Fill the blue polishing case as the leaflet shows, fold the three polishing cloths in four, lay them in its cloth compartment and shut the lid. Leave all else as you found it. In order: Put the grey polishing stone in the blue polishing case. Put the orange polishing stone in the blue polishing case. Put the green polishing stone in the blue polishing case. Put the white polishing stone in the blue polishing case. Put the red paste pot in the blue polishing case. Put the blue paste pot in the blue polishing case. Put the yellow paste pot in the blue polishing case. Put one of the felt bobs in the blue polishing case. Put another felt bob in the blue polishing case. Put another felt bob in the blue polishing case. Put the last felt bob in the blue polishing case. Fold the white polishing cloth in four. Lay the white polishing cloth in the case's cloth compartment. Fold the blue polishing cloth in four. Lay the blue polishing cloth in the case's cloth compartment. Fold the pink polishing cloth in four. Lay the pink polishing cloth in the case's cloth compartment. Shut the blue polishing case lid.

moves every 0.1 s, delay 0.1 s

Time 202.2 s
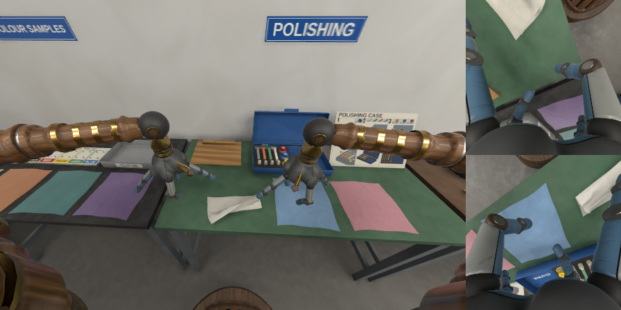C541 R562631342500600500478500598070t500456679i646500657m500545679r354500658e656557297 L445629347500600500522500402070t500545679i646500658m500456679r354500658e349557305

R481501502500501500500t500508500m500491500
R471501504t500512500m500488500
R464501505500501500500t500503499i499500501m500495498r500500501e474498533
R462502505500502500500t500509496i497500503m500486494r505500504e471498534
R462502504t500503500i499500500m500497500r501500500e471500532
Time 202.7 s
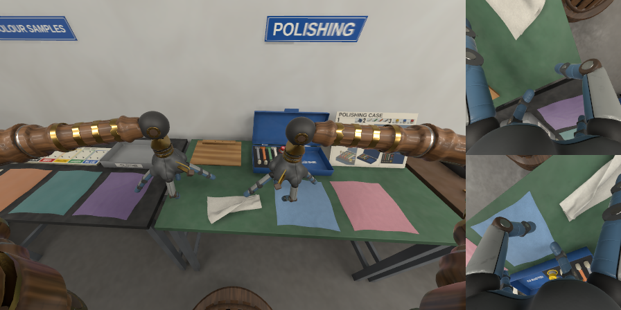C541 R546632344501600499480501598047t500466677i645500658m500533677r355500659e644557312 L445629347500600500522500402070t500545679i646500658m500456679r354500658e349557305

R463501504501501501500t500506499i499500501m500492498r501500500
R463502504501501501500t500510496i496500504m500486494r499500499
R463504504501502501500t500498501i502500499m500502501r494500494
R464506504t500502499i499500501m500496499r495500496e467503525
R470512503t500493503i503500497m500510505r492500493
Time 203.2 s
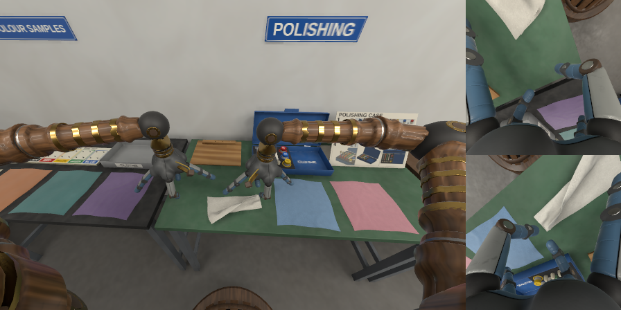C541 R523635348501600500483500599032t500473676i644500660m500524675r359500662e627558328 L445629347500600500522500402070t500545679i646500658m500456679r354500658e350557304

R478518501t500496502r495500496
R486517500500500501500i503500497r496500496
R493513500t500499501i504500496
R497507499
hold
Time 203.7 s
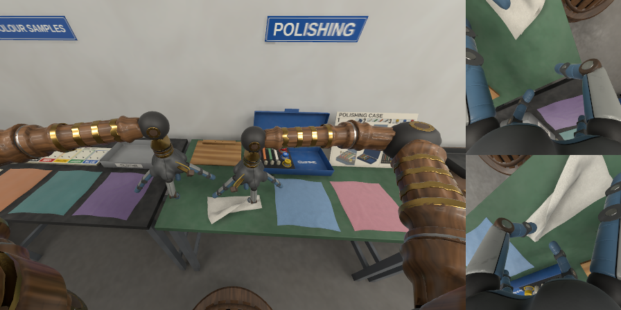C541 R517643348500600500483501599044t500468679i643500660m500531678r355500658e620563333 L445629347500600500522500402070t500545679i646500658m500456679r354500658e349557304

hold
hold
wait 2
R502499499
hold
hold
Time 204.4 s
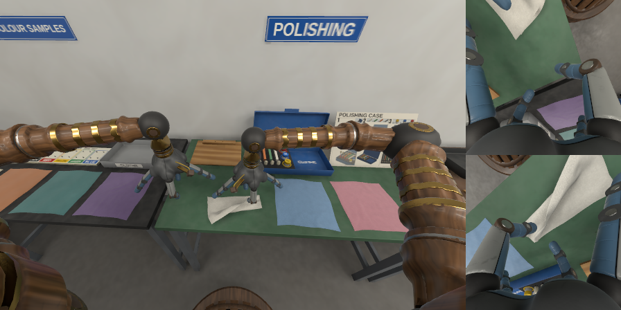C541 R518642348500600500483500599044t500468679i643500660m500532678r354500657e620563332 L445629347500600500522500402070t500545679i646500658m500456679r354500658e349557304

hold
R502504499
R502509499
R503514499
R504517499e499508500
R504518499
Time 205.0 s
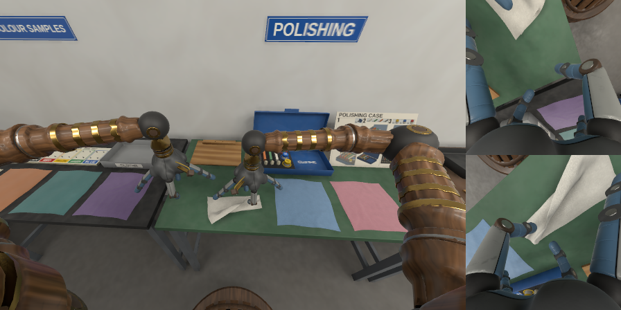C541 R518647348500600500483500599044t500468679i643500660m500532678r354500657e621566332 L445629347500600500522500402070t500545679i646500658m500456679r354500658e350557304

R504517499
R503513500
R502508499
R501503499
hold
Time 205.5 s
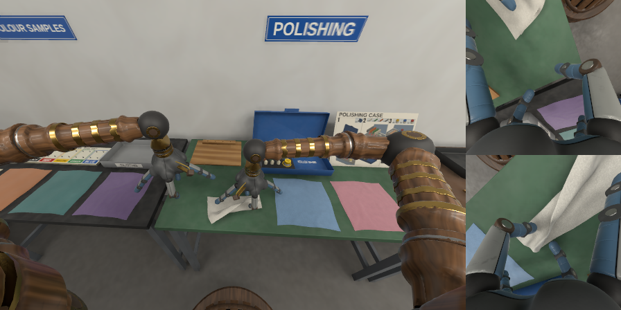C541 R520654348500600500483500599044t500468679i643500660m500532678r354500657e621570332 L445628347500600500522500402070t500545679i646500658m500456679r354500658e349557304

hold
Rt500502500i503500497m500498500
Rt500504500m500496500
Rt500504500
R501500499t500504500m500496500
Rt500504500m500496500
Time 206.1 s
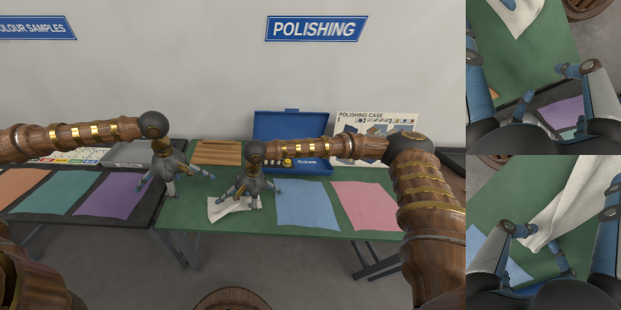C541 R520655348500600500483500599034t500473679i642500661m500527678r354500657e622570332 L445628347500600500522500402070t500545679i646500658m500456679r354500658e350557304

Rt500504500m500496500
R501499499t500504500m500496500
Rt500504500m500496500
Rt500505500m500496500
Rt500505500m500495500
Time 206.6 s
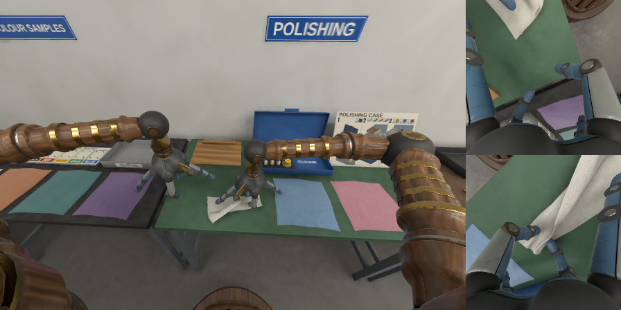C541 R520654348500600500483500599023t500479679i642500661m500522679r354500657e622570332 L445628347500600500522500402070t500545679i646500658m500456679r354500658e349557304

Rt500505500m500495500
Rt500505500m500495500
Rt500505500m500495500
Rt500505500m500495500
Rt500505500m500495500
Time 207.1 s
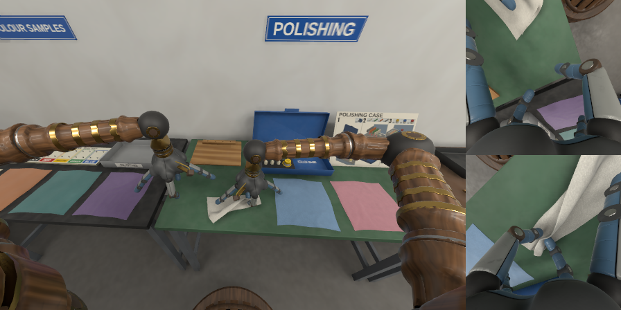C541 R520654348500600500483500599008t500487679i642500661m500515679r354500657e622570332 L445628347500600500522500402070t500545679i646500658m500456679r354500658e349557304

Rt500505500m500494500
Rt500505500m500494500
Rt500506499m500493499
Rt500507500m500491500
hold
